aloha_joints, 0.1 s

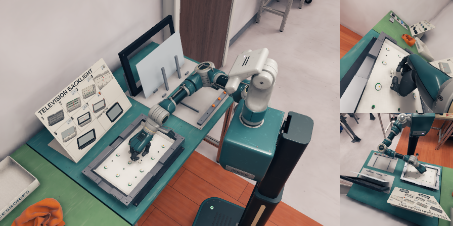R joints 65 36 -85 111 61 -41 10, 463 86 35, 6 16 -98, 37 91 17, 7, tips 18 31 107, 18 63 107, 6 44 70, -10 41 64, -21 39 57. Torso joints 700. Base. Camera 29 692 1205, 27 -59 -76, -91 -42 -1
[1.134, 0.625, -1.486, 1.934, 1.062, -0.720, 0.169, 0.08, 0.018, 0.031, 0.107, 0.018, 0.063, 0.107, 0.006, 0.044, 0.070, -0.010, 0.041, 0.064, -0.021, 0.039, 0.057, 0.700, 0.000, 0.000, 0.000]

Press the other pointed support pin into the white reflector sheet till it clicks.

[1.138, 0.624, -1.483, 1.940, 1.061, -0.727, 0.175, 0.10, 0.018, 0.030, 0.107, 0.017, 0.065, 0.108, 0.006, 0.044, 0.073, -0.010, 0.041, 0.065, -0.021, 0.038, 0.058, 0.701, 0.000, 0.000, 0.000]
